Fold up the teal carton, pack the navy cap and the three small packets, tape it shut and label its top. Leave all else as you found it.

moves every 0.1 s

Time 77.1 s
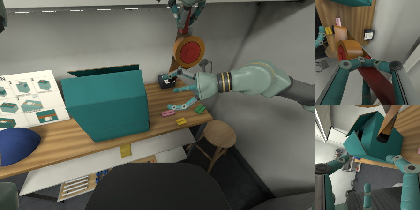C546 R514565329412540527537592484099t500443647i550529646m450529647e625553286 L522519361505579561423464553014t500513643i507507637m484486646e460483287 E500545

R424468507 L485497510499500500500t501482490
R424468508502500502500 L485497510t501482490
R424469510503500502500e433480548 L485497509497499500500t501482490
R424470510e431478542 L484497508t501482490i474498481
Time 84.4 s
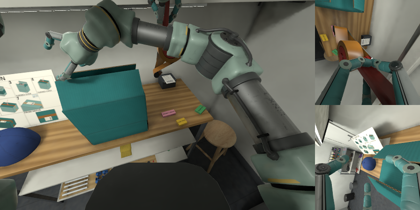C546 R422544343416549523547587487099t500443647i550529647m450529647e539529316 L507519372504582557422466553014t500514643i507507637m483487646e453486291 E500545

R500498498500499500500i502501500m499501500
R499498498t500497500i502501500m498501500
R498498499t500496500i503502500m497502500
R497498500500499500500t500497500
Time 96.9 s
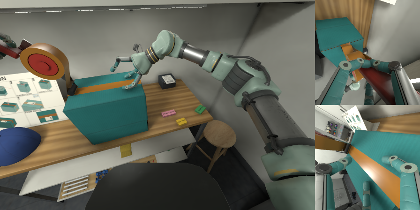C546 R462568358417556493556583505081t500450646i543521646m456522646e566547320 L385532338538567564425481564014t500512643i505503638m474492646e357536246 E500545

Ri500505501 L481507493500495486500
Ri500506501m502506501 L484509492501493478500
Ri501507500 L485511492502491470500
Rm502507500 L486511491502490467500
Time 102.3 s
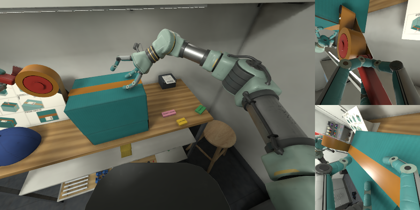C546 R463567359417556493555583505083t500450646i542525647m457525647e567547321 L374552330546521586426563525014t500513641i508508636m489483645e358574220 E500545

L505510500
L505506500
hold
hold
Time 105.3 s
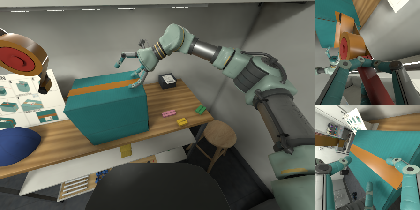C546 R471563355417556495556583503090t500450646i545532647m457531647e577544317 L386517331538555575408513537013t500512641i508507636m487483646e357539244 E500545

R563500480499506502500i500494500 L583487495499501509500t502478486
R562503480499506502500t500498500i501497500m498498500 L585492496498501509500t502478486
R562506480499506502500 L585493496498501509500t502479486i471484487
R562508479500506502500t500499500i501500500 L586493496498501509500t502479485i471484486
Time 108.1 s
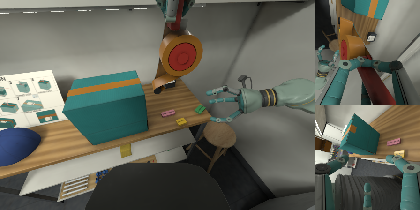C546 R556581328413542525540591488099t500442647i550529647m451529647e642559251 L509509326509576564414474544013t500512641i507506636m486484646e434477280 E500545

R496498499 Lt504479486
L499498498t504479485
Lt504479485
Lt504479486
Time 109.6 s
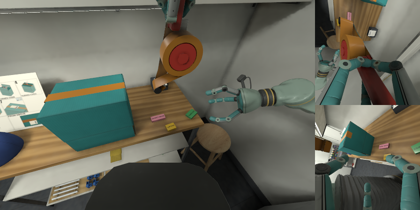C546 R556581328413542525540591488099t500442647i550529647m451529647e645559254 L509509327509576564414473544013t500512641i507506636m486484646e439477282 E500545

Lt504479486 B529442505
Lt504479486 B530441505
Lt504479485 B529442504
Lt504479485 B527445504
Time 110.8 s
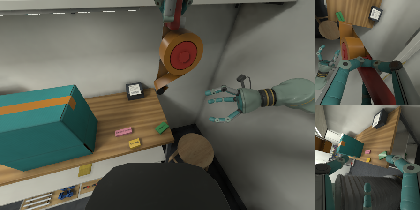C546 R555581327413542525540591488099t500442647i550529647m451529647e641559252 L508509326509576564414473544013t500512641i507506636m483486646e433477280 E500545

Lt504479486
R502500500500500500500 Lt504479486
Lt504480486i471487485
Lt500480487i479505485m543519466
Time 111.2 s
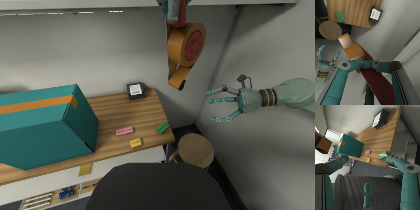C546 R556581328413542525540591488099t500442647i550529647m451529647e642559252 L509509327509576564414473544013t500510641i505502637m473494647e435477281 E500545

Lt500484490i482512484m552509464
R497498498 Lt500490493i488521483m555496468
Li487521482m556495467
Lt499489492i487521482m557495466
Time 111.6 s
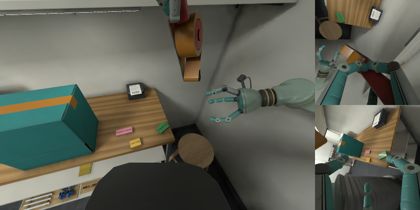C546 R555581328413542525541591488099t500442647i550529647m451529647e642559252 L509509326509576564414473544012t500506639i501496636m468506645e435477280 E500545

Lt499488491i486521481m557494465
Lt499487491i488520484m558493465
Lt498487491i488520483m558493465
L496501500500499499500t498486490i486519482
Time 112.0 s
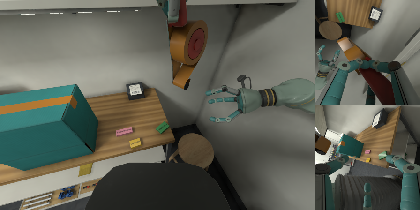C546 R556581328413542525540591488099t500442647i550529647m451529647e641559252 L509509327509576564414473544013t500510641i506503638m474494647e435477280 E500545

L493507502499498498500t500481487i478506483m545517466
L487518510497494496500t500476484i472500483m518540475
L482533519495491493500t500480488i470493486m510540480
L476546526492487492500i470492485m513538478
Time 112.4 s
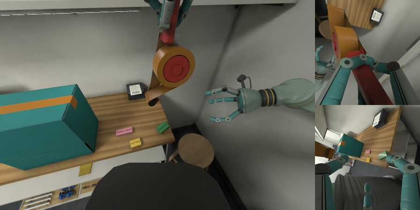C546 R556581328413542525541591488099t500442647i550529647m451529647e642559252 L507512329508577563412476541012t500505639i510514635m502482639e432480284 E500545

L472555530490486491500m514538476
L469558532490484490500t500486490i472489487m509538480
L468560532490483490500t500491494i477484493m502536487
L468561532490483490500t500496497i482479498m496533493
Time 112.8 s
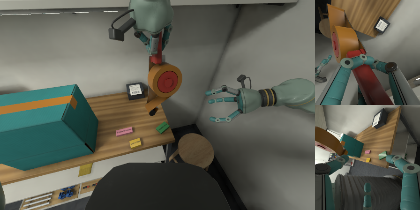C546 R556581328413542525541591488099t500442647i550529647m451529647e642559252 L498532339507583556404490527011t500505641i510514636m502482640e425490294 E500545

L468561533490483491500t500501500i489477502m492526498
L468561533490482491500t500504502i493477505m495516498
L468561534490482491500t500506503i494480505m500507498
L468561533491482492500t500503504i495494503m507496500
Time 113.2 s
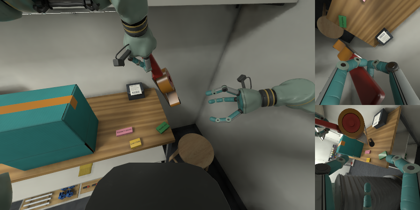C546 R556581328413542525541591488099t500442647i550529647m451529647e642559252 L488552350505588547400501509004t500508642i508494642m488501643e418504303 E500545

L468564534491482493500t500507504i505499504m498495504
L469561532491482494500t500505503m498493504
L478544523494487496500i504499502m498496502
L487524512
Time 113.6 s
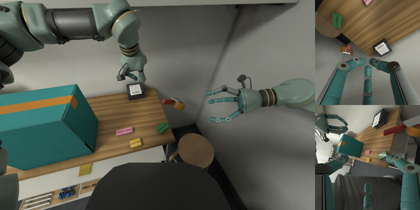C546 R556581328413542525541591488099t500442647i550529647m451529647e642559252 L480571361503592539401508489012t500514647i512493646m488494647e413517309 E500545

L495508503499497499500m500499500
hold
hold
L498499499
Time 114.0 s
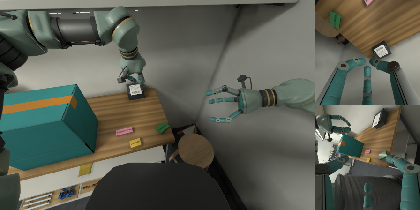C546 R556581328413542525540591488099t500442647i550529647m451529647e642559252 L478573362503592538401508487012t500515647i512493646m488493647e413519310 E500545

L499499499
L499499499
hold
hold
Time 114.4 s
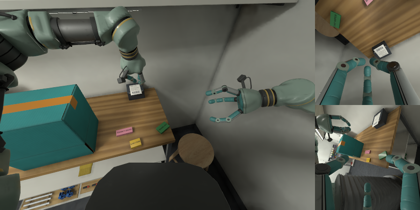C546 R556581328413542525541591488099t500442647i550529647m451529647e642559252 L478573362503592538401508487012t500515647i512493646m488493647e413519310 E500545

hold
hold
hold
hold
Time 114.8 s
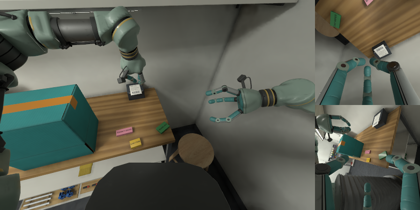C546 R556581328413542525541591488099t500442647i550529647m451529647e642559252 L479573362503592538401508487012t500515647i512493646m488493647e413519310 E500545

hold
hold
R504502504500500497500
R510507510501500493500
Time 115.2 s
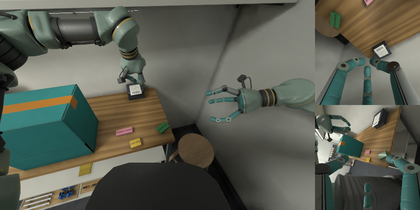C546 R556582328413543525541590488099t500442647i550529647m451529647e642559252 L479573362503592538401508487012t500515647i512493646m488493647e413519310 E500545

R522516522501500486500
R532524534501501479500
R541531543501501474500
R545534548502501471500
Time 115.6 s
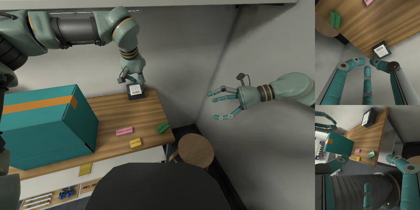C546 R565589337422557526557582489099t500442647i550529647m451529647e640559258 L479573362503592538401508487012t500515647i512493646m488493647e413519310 E500545

R548536550502501469500
R548536550502501468500
R549537550502502468500
R548537551502502468500
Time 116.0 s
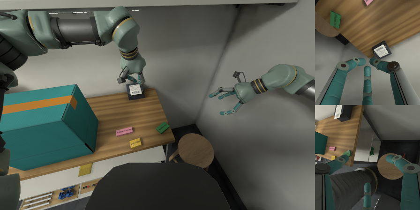C546 R581601353445579527580559489099t500442647i550529647m451529647e635558269 L479573362503592538401508487012t500515647i512493646m488493647e413519310 E500545

R548537551502502468500
R548537551502501468500
R547536549502501469500
R544534546502501470500
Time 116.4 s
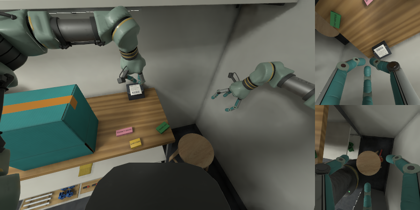C546 R597614369474592529595530489099t500442647i550529647m451529647e628557282 L479573361503592538401508487012t500515647i512493646m488493647e413519309 E500545

R536527537502501475500
R526520527502500482500
R515511515501500489500
R507505507501500494500
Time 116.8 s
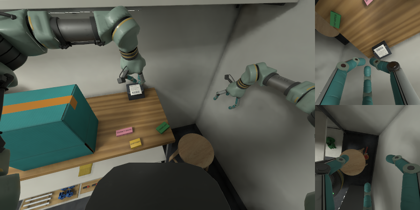C546 R608622378495595529599509488099t500442647i550529647m451529647e621558291 L479573361503592538401508487012t500515647i512493646m488493647e413519309 E500545

hold
hold
hold
hold
E493500
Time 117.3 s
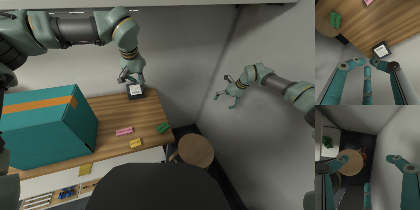C546 R609622380497595530599506488099t500442647i550529647m451529647e620558292 L479573361503592538401508487012t500515647i512493646m488493647e413519309 E500545

E474503
E444507
E411512
E382515
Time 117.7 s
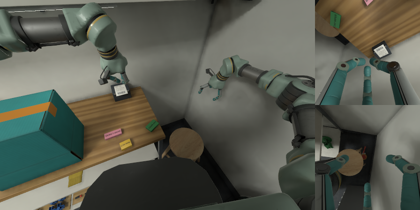C547 R578622398492595529600506507099t500442647i550529647m451529647e606558313 L454573355495592538405508468012t500515647i512493646m488493647e399518292 E489546

E360518
E348520
E347520
E357519
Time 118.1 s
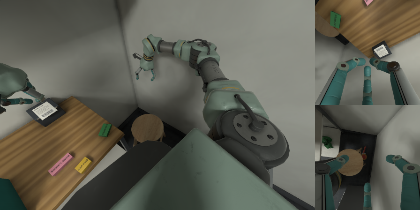C552 R465620413476595519577507563099t500442647i550529647m451529647e536556360 L388571306474592528441508419012t500515647i512493646m488493647e380517222 E454551

E378516
E406512
E441508
hold
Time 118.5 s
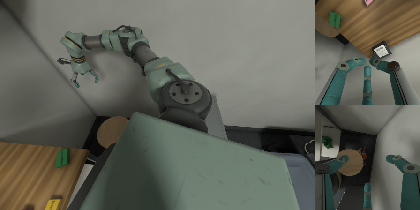C555 R387619380471595507541507591099t500442647i550529647m451529647e474555363 L365570250464592514483508402012t500515647i512493646m488493647e394515171 E428554

hold
hold
hold
hold
hold
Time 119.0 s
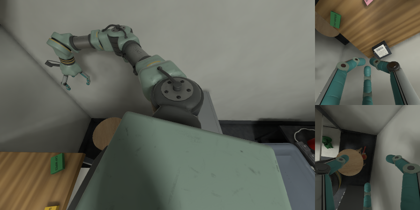C555 R381619375470595505538507592099t500442647i550529647m451529647e469555362 L364569245464592513487508401012t500515647i512493646m488493647e397515167 E425554

R508503498500500501500
R517510498499500501500
R533521498498500503500e532509515
R546532497498500504500
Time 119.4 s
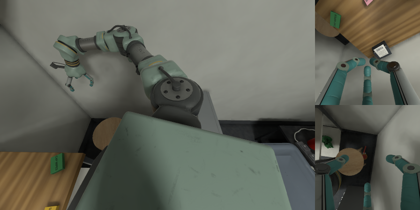C555 R387623375469595505538508592099t500442647i550529647m451529647e473555365 L364569245464592513487508401012t500515647i512493646m488493647e397515167 E425554

R559541496497499505500
R565546495496499505500
R568547496496499506500
R568548495496499506500
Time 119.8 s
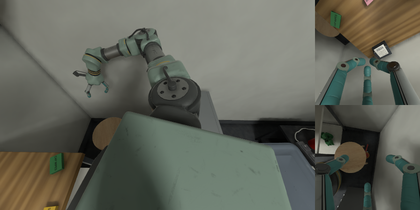C555 R406637374463593501536513592099t500442647i550529647m451529647e493560370 L364568245464592513487508401012t500515647i512493646m488493647e397515167 E425554

R568548495496500506500
R568548495496500506500
R569548496496500506500
R569548496496499506500
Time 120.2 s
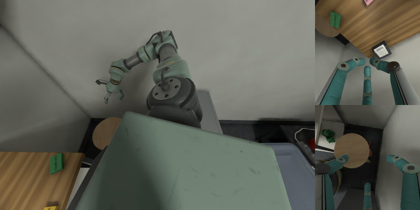C555 R427653372457590497535519592099t500442647i550529647m451529647e511563372 L364568245464592513487508401012t500515647i512493646m488493647e397515167 E425554

R569548496496499506500
R567547496497499505500
R557539496498499504500
R545530496498500504500
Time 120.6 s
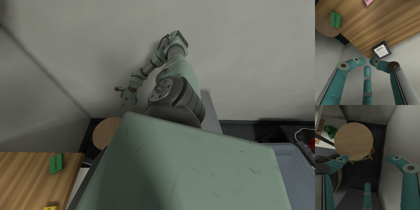C555 R446667371453588494533524591099t500442647i550529647m451529647e521564371 L364568245464592513487508401012t500515647i512493646m488493647e396515167 E425554

R535523497498500503500
R530521497498500503500
R528519497
R525517497499500502500e509510496
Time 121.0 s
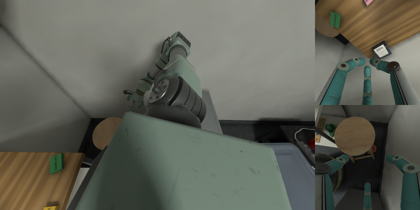C555 R456674370450586492532527591099t500442647i550529647m451529647e524565371 L364569245464592513487508401012t500515647i512493646m488493647e396515167 E425554

R522515497e512513495
R520514498499500502500e515515494
R520514498499500502500e517518493
R520512499e520518492
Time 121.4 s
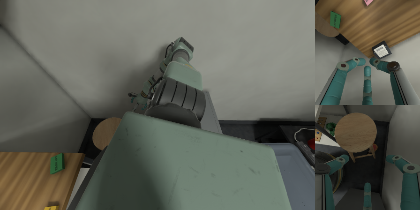C555 R460679370449585491531528591099t500442647i550529647m451529647e528569369 L364569245464592513487508401012t500515647i512493646m488493647e396515167 E425554

R520512499500500502500e521517491
R521512499499500502500e522518490
R522513500499500502500
R521512500
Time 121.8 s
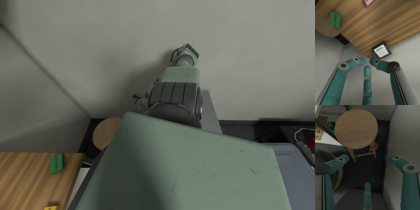C555 R467684369447584490531530590099t500442647i550529647m451529647e535575366 L364569245464592513487508401012t500515647i512493646m488493647e396515167 E425554

R515508500
R508503500500500501500
hold
hold
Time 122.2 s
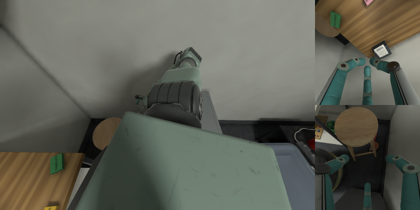C555 R470686369446584490530531590099t500442647i550529647m451529647e538577364 L363569245464592513487508401012t500515647i512493646m488493647e396515167 E425554

hold
R501498499
hold
R501499499500501500500 L501498498i501500500m499500500
R501501499498505499500 L503497496501500499500
R501505498494512497500 L505496494503499498500t500502500i502499500m498499500
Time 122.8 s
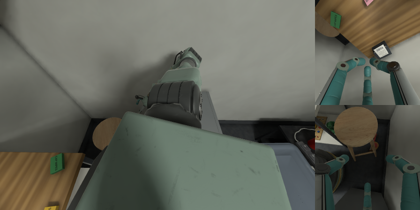C555 R470686369446584490533531589099t500442647i550529647m451529647e538578364 L364569244464593513487509401013t500515647i513493646m487493647e396515167 E425554

R501511497489522495500 L509493490506498497500
R501515496485530493500 L513490486509497496500t500504500i504498500m496498500
R502519495482537492500 L518486481512496494500m497498500
R502521495481540491500 L522484477515496492500t500505500i505497500m495497500
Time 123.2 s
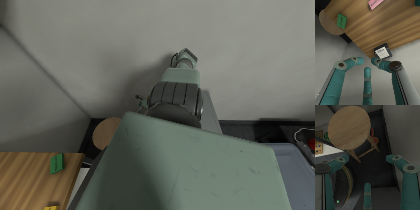C555 R470692368450586493561541568099t500442647i550529647m451529647e534579365 L368566240468593521491519402021t500519647i516491646m484491647e397517160 E425554

R502522496480542491500 L525482474517495491500t500504500
R502522496480543491500 L527482473518495490500t500506500i505497500m495497500
R502522497480544491500 L527481473518495490500
R502523496481544492500 L527481473518495490500t500505500i505497500m495497500
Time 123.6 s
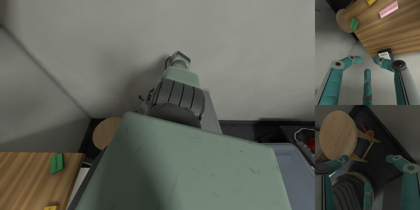C555 R470699367455589495586545523099t500442647i550529647m451529647e528582366 L376561233476590537499537407034t500525647i522488646m479488647e400522145 E425554

R501523496482544492500 L527481472518495490500t500504500
R501523496483545492500 L527481472518495489500t500505500i505497500m495497500
R501523496483545493500 L527481472518495489500t500504500
R502523496484545493500 L527481473518495489500t500505500i505497500m495497500
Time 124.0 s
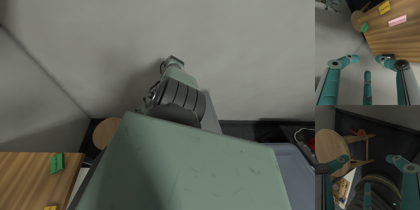C555 R470706367460592498589539477099t500442647i550529647m451529647e521587365 L383556226483585551508552415044t500530647i526485646m474485647e405528131 E425554

R502523495485545493500 L527481473518495488500t500504500
R501523495485546493500 L527482473518495488500t500505500i505497500m495497500
R501523495486546494500 L527482473518496488500t500504500
R501523495487546494500 L527482473518496488500t500505500i505497500m495497500
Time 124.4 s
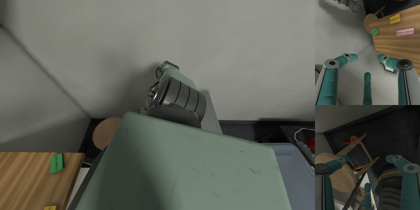C555 R471714366466594500569525432099t500442647i550529647m451529647e516593363 L391550219490575565520566427056t500536647i531482646m469482647e413535118 E425554

R501523495487546495500 L528481473517496488500t500504500
R501523496488547495500 L528481473517496488500t500505500i504497500m495497500
R501523496489547495500e487521487 L528482473517496487500t500504500i503498500
R501523495490547495500 L527482474517497487500t500505500i505497500m495497500
